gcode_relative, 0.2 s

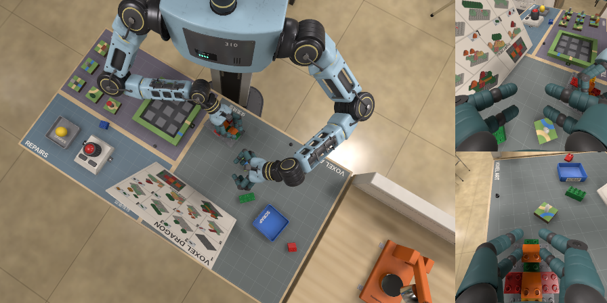R 272 81 98, 35 63 -69, 88 -48 0, 22, tips 19 -19 131, 19 19 131, -19 21 131, -19 -21 131. L 429 113 181, 6 -77 -64, -100 -9 0, 34, tips 19 25 109, 19 -25 110, -19 -25 110, -19 25 110. Base. Camera 510 110 1115, -15 -4 -99, -20 98 -1

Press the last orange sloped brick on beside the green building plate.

T1 G91 G1 X-0.4 Y0.1 Z-0.7 A0.0 B0.0 C0.0 S21.5
T1 M100 (middle) 0.0 -1.5 -1.5
T1 M100 (ring) 0.0 1.1 -1.0
T2 G91 G1 X0.0 Y0.0 Z0.0 A0.0 B0.0 C0.0 S34.2
